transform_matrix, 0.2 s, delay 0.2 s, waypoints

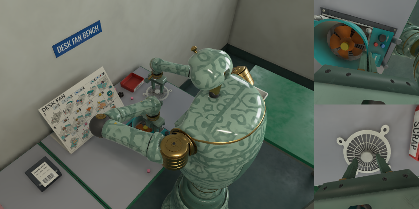R 556 -256 34, -1 -1 -100, 100 8 -1, 54. L 330 39 102, -4 -4 -100, -100 0 4, 3. Base. Camera -190 639 1231, 42 -50 -76, -77 -64 0
right matrix: -0.085 0.996 -0.011 0.556 0.996 0.084 -0.011 -0.256 -0.010 -0.012 -1.000 0.034; gripper: 0.054
left matrix: 0.000 -0.999 -0.043 0.330 -0.999 0.002 -0.039 0.039 0.039 0.042 -0.998 0.102; gripper: 0.003
base: 0.000 0.000 0.000

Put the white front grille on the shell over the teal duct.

right matrix: -0.085 0.996 -0.015 0.557 0.996 0.085 -0.005 -0.256 -0.004 -0.015 -1.000 0.020
left matrix: 0.001 -0.999 -0.043 0.329 -0.999 0.001 -0.050 0.040 0.050 0.043 -0.998 0.097; gripper: 0.000
base: 0.000 0.000 -0.001
